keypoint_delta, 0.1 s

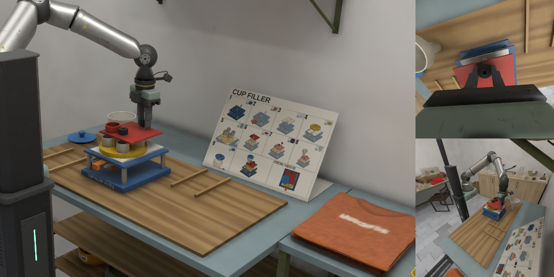R -178 612 1740, 0 100 0, 66 0 -75, 29. Base. Camera 1590, 2 35 94, 100 -5 0

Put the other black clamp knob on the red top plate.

R500501499481500502519500499 B500500500
